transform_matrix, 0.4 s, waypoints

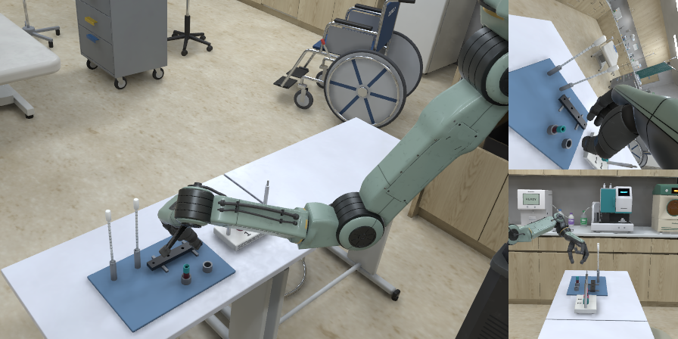R 534 323 889, -3 -43 -90, 100 -6 0, 33, tips 19 30 149, 31 82 150, 8 82 150, -13 49 79. Camera -179 942 1742, 54 -63 -56, -71 -69 9
matrix: 0.053 0.998 -0.030 0.534 0.902 -0.060 -0.429 0.323 -0.430 -0.004 -0.903 0.889; gripper: 0.033; thumb: 0.019 0.030 0.149; index: 0.031 0.082 0.150; middle: 0.008 0.082 0.150; ring: -0.013 0.049 0.079

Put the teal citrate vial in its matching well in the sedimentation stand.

matrix: 0.052 0.998 -0.025 0.533 0.891 -0.058 -0.451 0.328 -0.451 0.002 -0.892 0.822; gripper: 0.032
